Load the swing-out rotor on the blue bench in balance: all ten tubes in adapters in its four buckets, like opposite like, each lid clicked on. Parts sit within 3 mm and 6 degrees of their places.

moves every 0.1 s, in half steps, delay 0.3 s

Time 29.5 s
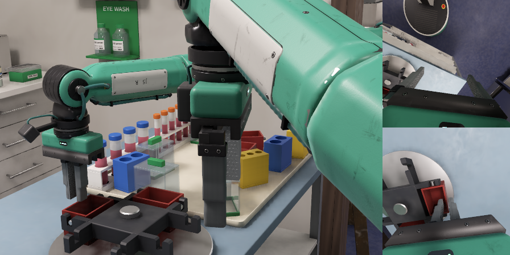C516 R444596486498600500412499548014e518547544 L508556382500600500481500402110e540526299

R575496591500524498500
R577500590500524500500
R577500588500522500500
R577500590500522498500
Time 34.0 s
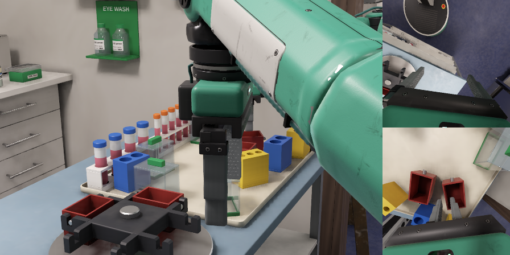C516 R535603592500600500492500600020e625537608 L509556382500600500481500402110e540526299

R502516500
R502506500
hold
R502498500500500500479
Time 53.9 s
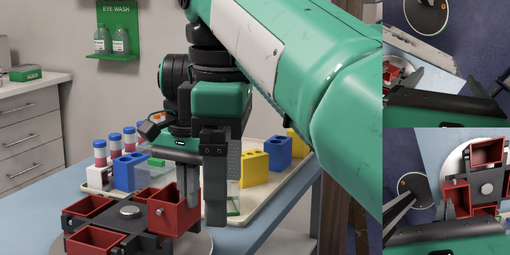C516 R497593456499600500411499546003e519546546 L509556382500600500481500402110e541525298

R502528501
R502528501
R502530501
R502526501
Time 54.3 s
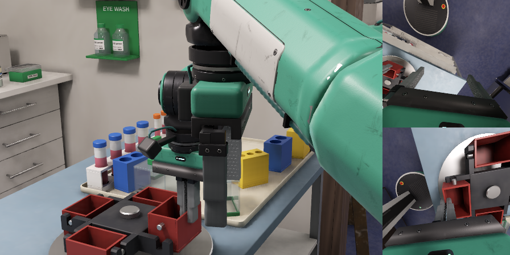C516 R498599456499600500411500546003e519550546 L509556382500600500481500402110e541525298

R502518501
R502508501
hold
hold
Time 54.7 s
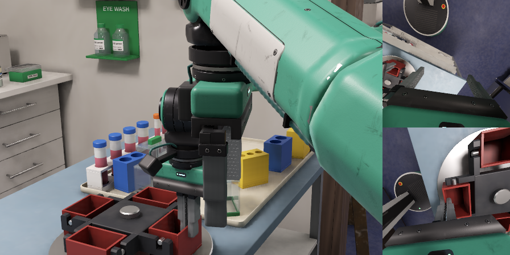C516 R497606456499600500411499546003e520553546 L509556382500600500481500402110e541525298

R502500501500500500511
hold
hold
hold
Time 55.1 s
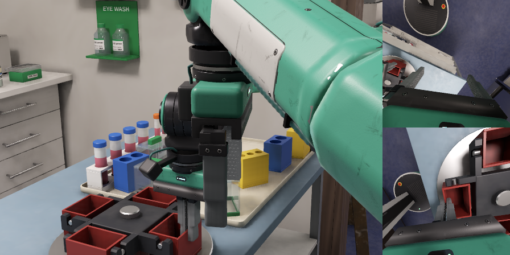C516 R497606456500600500411500546013e520553546 L509556382500600500481500402110e541525298

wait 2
R502470501
R503440505
R509420520500504500500
R519420543500508500512
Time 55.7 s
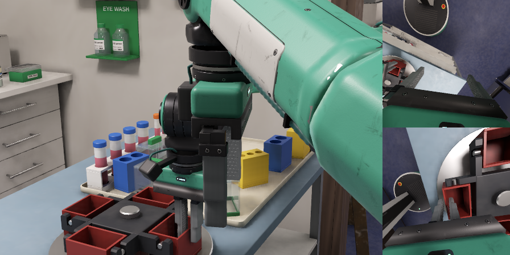C516 R498606456500600500411500546014e520552546 L509556382500600500481500402110e541525298

R527440570500512500500
R534470591500516500522
R539492602500518500500
R539500604500518500512
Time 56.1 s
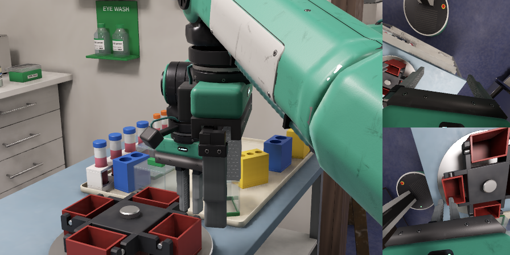C516 R500591462499600500413499549026e522545554 L509556382500600500481500402110e541525298

R539504602500518498500
R540506599500518498510
R541506601502518500500
R539504604502518500500
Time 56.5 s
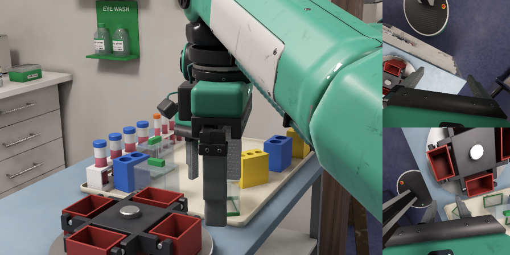C516 R507589482499600500420499560049e535545573 L509556382500600500481500402110e541525298

R539504604502518500500
R541504601500516498500e599492571
R540504599500516498500e604490565
R539504602500518500500e611492558
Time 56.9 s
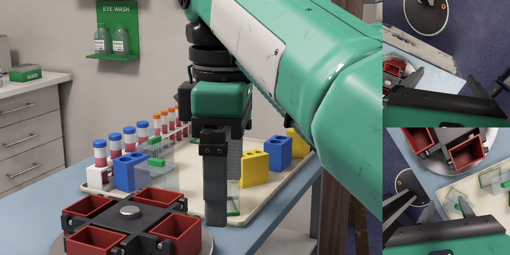C516 R515590503499600500429500570059e553545590 L509556382500600500481500402110e541525298

R539504602502518500500e613492551
R541506601502518500500e613488541
R540504599500518500500
R538506596500516500500
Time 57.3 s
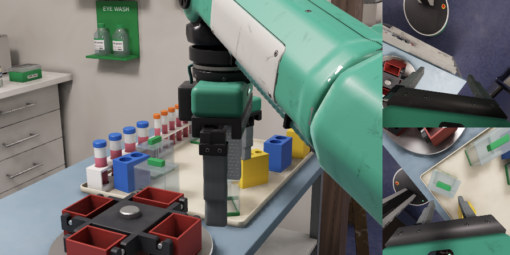C516 R523592524499600500438500578059e577543603 L509556382500600500481500402110e541526299

R530510573502512500500
R519516545502508500500
R510514522
R504506509500502500500
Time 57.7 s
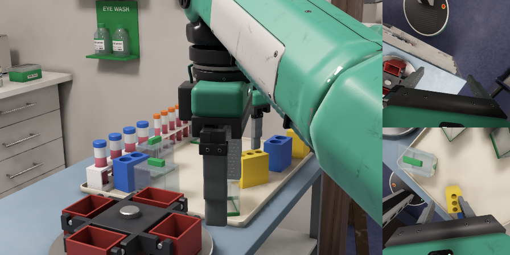C516 R531593545499600500448500586059e599541608 L509556382500600500481500402110e540526299

R502500501
hold
hold
hold
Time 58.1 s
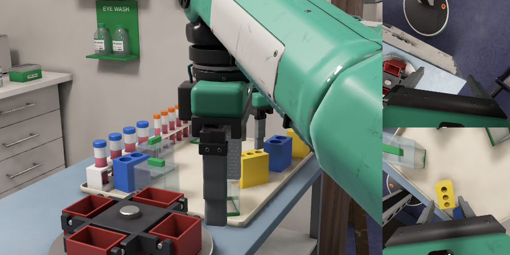C516 R532596548500600500450500587059e603541609 L508556382500600500481500402110e540526299

hold
hold
hold
R501498498
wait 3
R501518498
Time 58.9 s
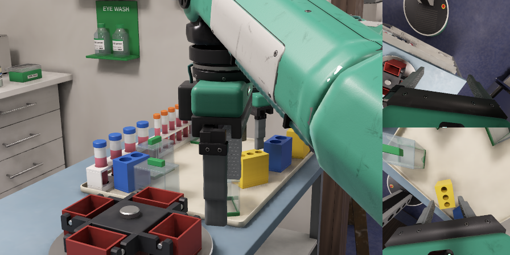C516 R532596548500600500450500587059e603541609 L509556382500600500481500402110e540526299

R501536496500502500500
R503540497
R504532499
R502518500
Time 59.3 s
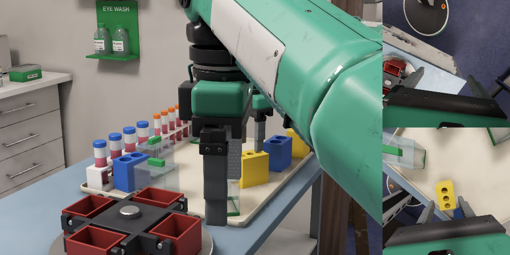C516 R532599548500600500451500587059e602542609 L509556382500600500481500402110e540526299

R502506500
hold
R502498500500500500460
R502498500500500500460
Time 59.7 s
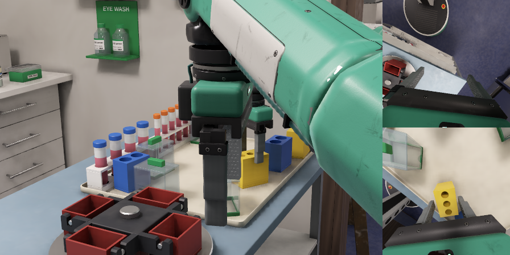C516 R532604548500600500451500587059e602543608 L509556382500600500481500402110e540526299

R502498500500500500460
R502498500500500500490
R502498500500500500490
R502498500500500500490
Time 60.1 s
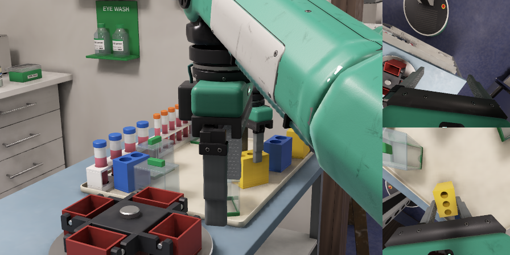C516 R532604548500600500451500587048e602543608 L509556382500600500481500402110e540526299

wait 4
R502466500
R502430500
R499402494
R496392484500496500500e473472498
R485394463500492500500
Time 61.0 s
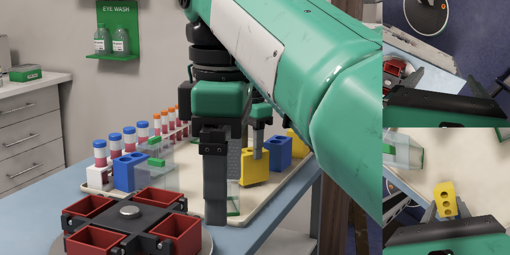C516 R532597548500600499451500587048e602542609 L509556382500600500481500402110e540526299

R473410441500490500500
R463436416500486500500
R458460401500482500500
R456480393500480500500
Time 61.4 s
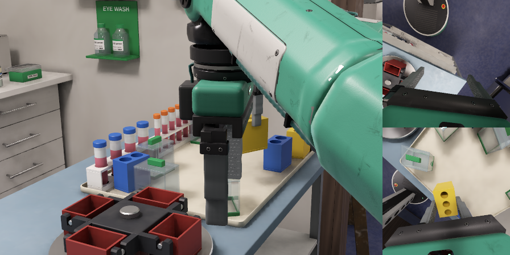C516 R529577541500600500447500585048e592537607 L509556382500600500481500402110e540526299

R456494393500480500500
R456502393500480502500
R456508393500480502500e389498430
R456510393498482500500e398498428
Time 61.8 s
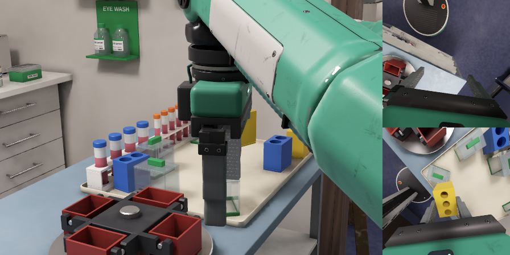C516 R519572517501600500435500576048e565536598 L508556382500600500481500402110e540526299

R456510395498482500500
R456508395498480500500
R454510396500480502500
R454510396500480502500
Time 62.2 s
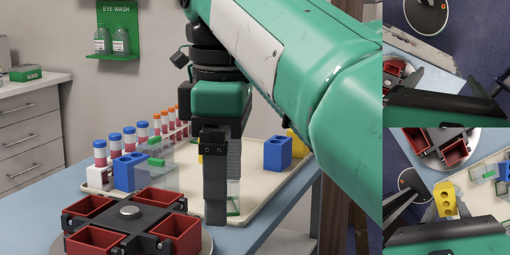C516 R509574495500600500425500566048e543536582 L509556382500600500481500402110e540526299

R456510395498480500500
R457510397498482500500
R458516403499482502500
R469528429499486502500
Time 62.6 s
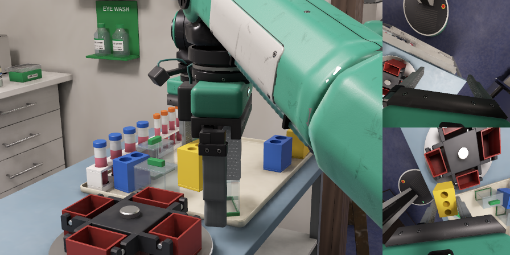C516 R500576476501600501417500556048e527536563 L508556382500600500481500402110e540526299

R482536459498492500500
R492526485
R500510498
R502500501
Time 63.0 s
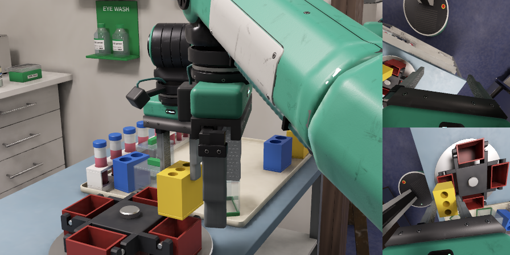C516 R493582460500600500412500547048e519539548 L508556381500600500481500402110e540526299

hold
hold
hold
hold
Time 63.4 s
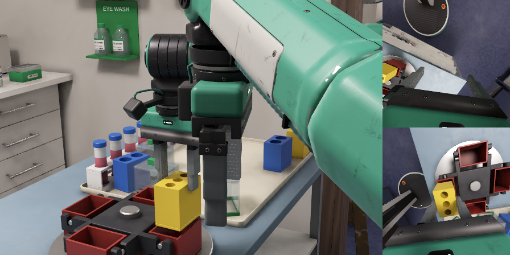C516 R493584459500600500412500547048e519540547 L509556382500600500481500402110e540526299

R502498501
hold
R502498501
R503498503
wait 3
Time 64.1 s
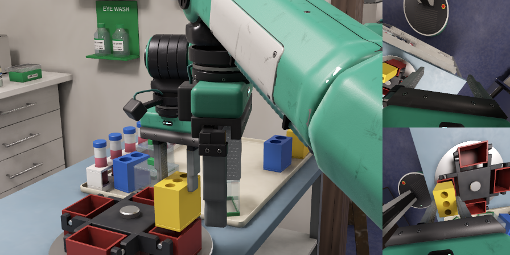C516 R493584459500600500412500547048e519540547 L509556382500600500481500402110e540526299

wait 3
R498502500500498500500
R496508499
R496514499500498500500
R498514500
R500508502
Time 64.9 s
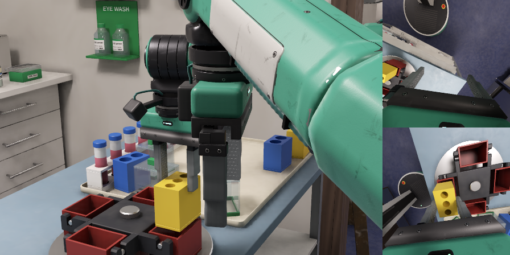C516 R492585459500600500412500547048e519541547 L509556382500600500481500402110e540526299

hold
R502498501500500502500
hold
hold
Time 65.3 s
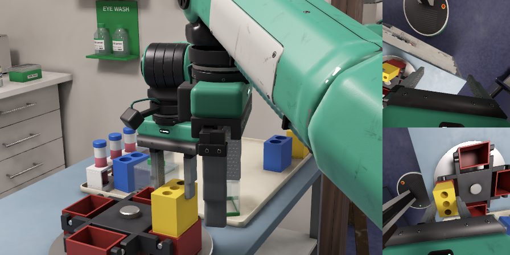C516 R491587459500600500411500546048e519542547 L508556382500600500481500402110e540526299

R502518501
R502540501
R503552503
R503546503
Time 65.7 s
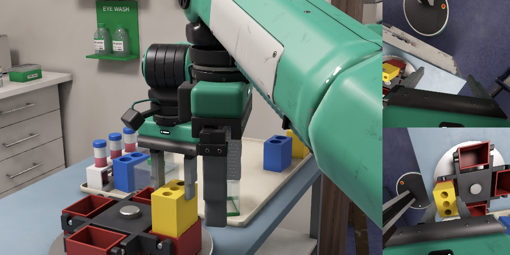C516 R491588459500600500411500546048e519542547 L509556382500600500481500402110e540526299

R502536501
R502522501
R504510501
hold
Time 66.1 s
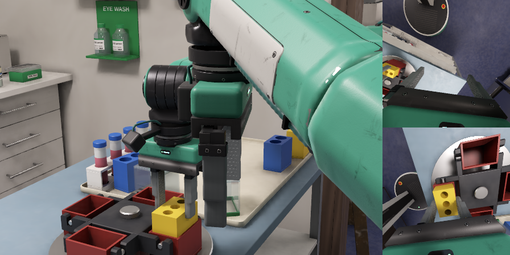C516 R492598459500600500411500546048e520548547 L508556382500600500481500402110e540526299

hold
R502502501
R500502502500500498511
hold
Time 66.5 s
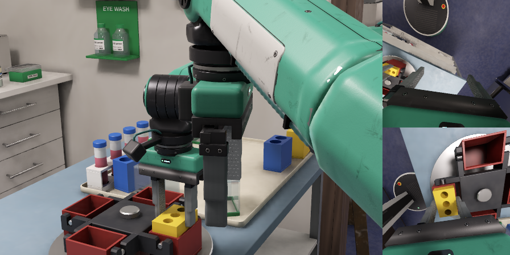C516 R491600459499600500411499546048e520548547 L509556382500600500481500402110e540526299

hold
hold
hold
hold
